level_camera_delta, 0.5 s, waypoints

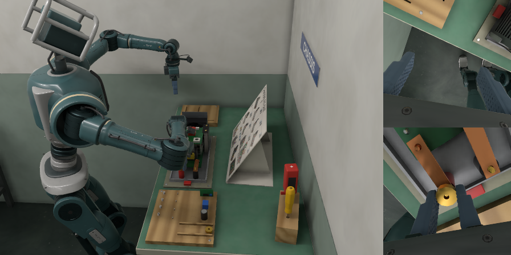R -86 941 1267, -1 100 0, 92 1 -40, 24. L -117 780 1698, 0 100 0, 11 0 -99, 84. Base. Camera 995, -2 51 86, 100 4 0

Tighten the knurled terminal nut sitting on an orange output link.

R500501502499635500476 L500500500 B500500500
